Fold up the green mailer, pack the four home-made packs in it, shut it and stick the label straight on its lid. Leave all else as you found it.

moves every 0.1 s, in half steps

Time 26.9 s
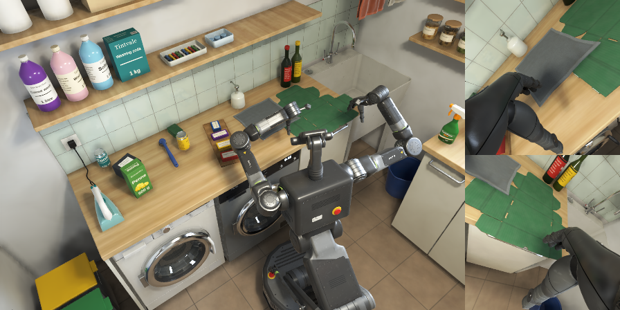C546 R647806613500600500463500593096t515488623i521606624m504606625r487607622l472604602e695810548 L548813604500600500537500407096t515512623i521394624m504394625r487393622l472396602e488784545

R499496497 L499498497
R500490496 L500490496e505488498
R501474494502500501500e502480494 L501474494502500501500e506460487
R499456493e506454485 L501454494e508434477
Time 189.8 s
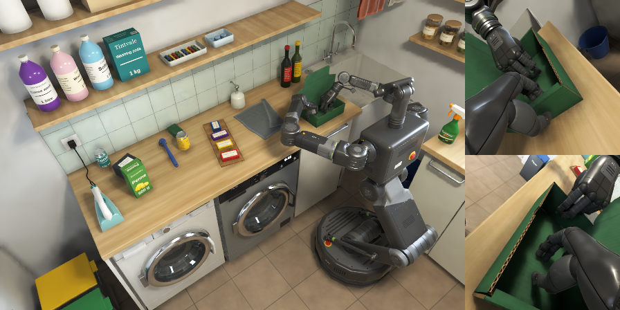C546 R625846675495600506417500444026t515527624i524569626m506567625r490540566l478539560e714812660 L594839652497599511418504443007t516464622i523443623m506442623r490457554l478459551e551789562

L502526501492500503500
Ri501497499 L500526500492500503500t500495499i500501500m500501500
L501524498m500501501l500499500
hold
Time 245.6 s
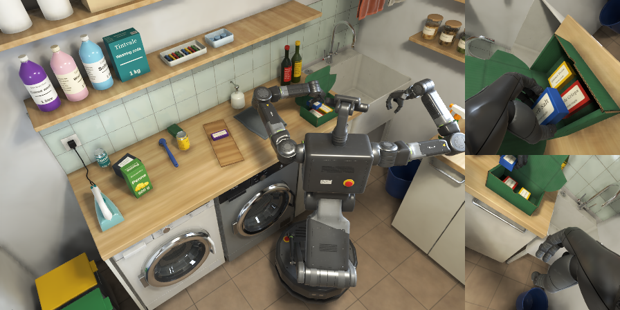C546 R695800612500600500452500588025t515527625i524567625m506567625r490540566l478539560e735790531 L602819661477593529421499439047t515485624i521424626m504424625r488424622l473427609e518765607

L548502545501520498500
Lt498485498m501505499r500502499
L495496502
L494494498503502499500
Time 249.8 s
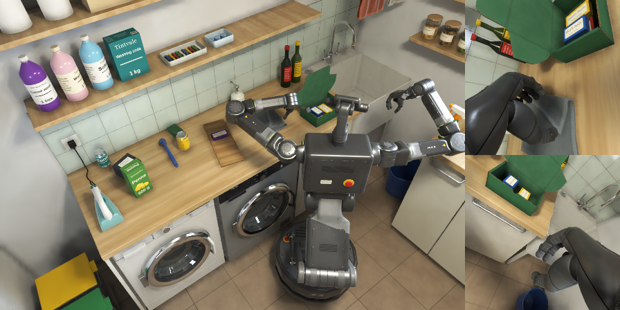C546 R695799612500600500452500588025t515527625i524567625m506567625r490540566l478539560e735790531 L553816634472595515461503408060t515491624i521416626m505415625r487415622l473413609e483766583

L378500495498472488500e428548414
L379498498498472488500e436548411
L379498498498472488500
L380500496498472488500
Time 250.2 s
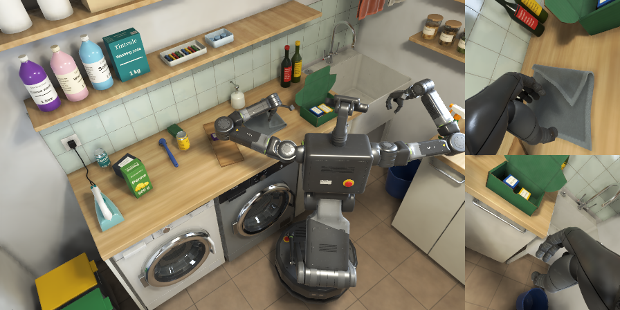C546 R695799611500600500452500588025t515527625i524567625m506567625r490540566l478539560e735791531 L529816633478597509481505402060t515491624i521416626m505415625r487415622l473413609e469777565

L380498496500472489500
L380500496498472488500
L379500498498470488500
L381500498498470490500
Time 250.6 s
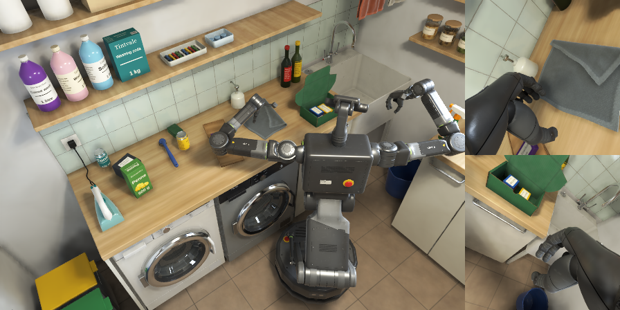C546 R695799611500600500452500588025t515527625i524567625m506567625r490540566l478539560e735791531 L505816633485599504501505400060t515491624i521416626m505415625r487415622l473413609e463787549

L379500498500472491500
L382498497500472489500
L380498496500472489500e500530459
L380498496498472488500e499526471
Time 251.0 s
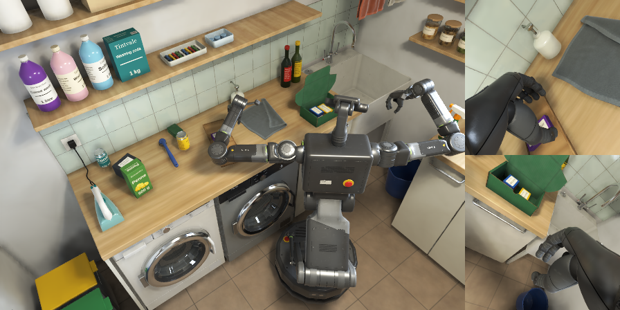C546 R695799611500600500452500588025t515527625i524567625m506567625r490540566l478539560e735791531 L481816632492600502521503402060t515491624i521416626m505415625r487415622l473413609e462793539

L383504497498472488500
L392510499500474491500
L411528499501478494500
L437554499500484496500
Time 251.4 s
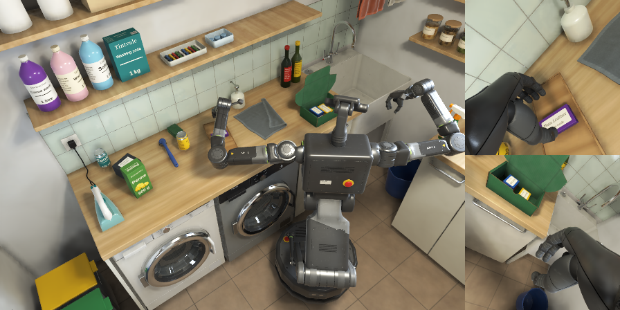C546 R695799611500600500452500588025t515527625i524567625m506567625r490540566l478539560e735791531 L461820631499600500537501407060t515491624i521416626m505415625r487415622l473413609e462796535

L464556497499492497500
L485534500
hold
hold
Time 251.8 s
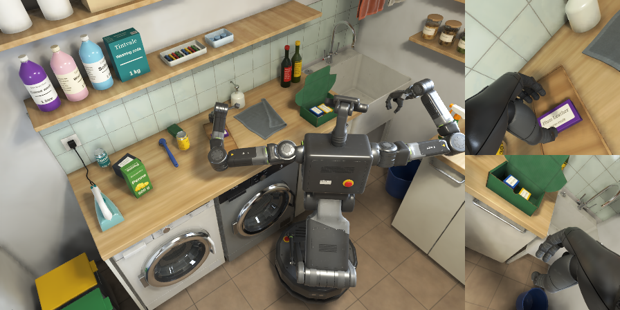C546 R695799611500600500452500588025t515527625i524567625m506567625r490540566l478539560e735791531 L457826631500600500539500408060t515491624i521416626m505415625r487415622l473413609e462797533

hold
hold
L498526499500498500500
L494554498e502514486
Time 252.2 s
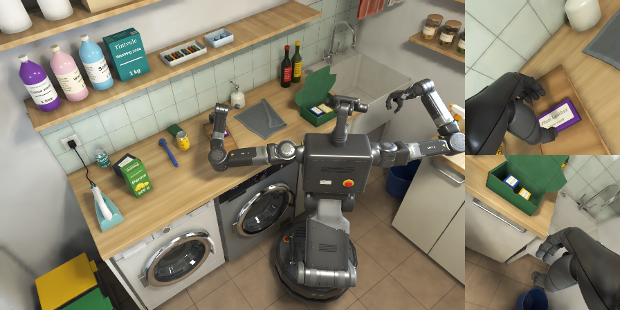C546 R695799611500600500452500588025t515527625i524567625m506567625r490540566l478539560e735791531 L457830631500600500539500408060t515491624i521416626m505415625r487415622l473413609e462797532

L493566495
L494558498
L498552499
L500544500
